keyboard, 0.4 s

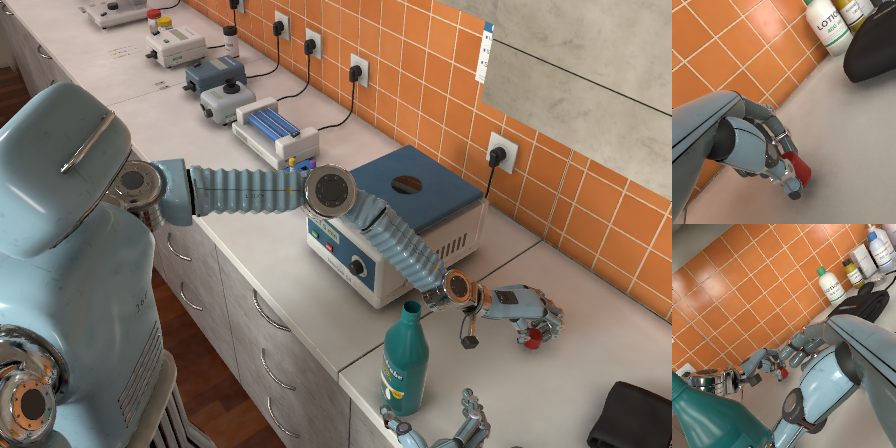R 143 793 479, -17 24 96, 98 0 18, 108, tips 17 26 127, 25 155 127, 7 155 127, -11 157 123, -27 155 103. L 401 936 727, 20 98 3, -97 21 -14, 28, tips 16 -68 126, 26 -112 128, 6 -113 127, -11 -105 123, -28 -108 106. Camera 972, 0 66 75, 100 0 0

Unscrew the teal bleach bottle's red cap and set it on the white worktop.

L> f10 x14 thumb -1 5 1 index 0 -2 1 middle 0 -2 0
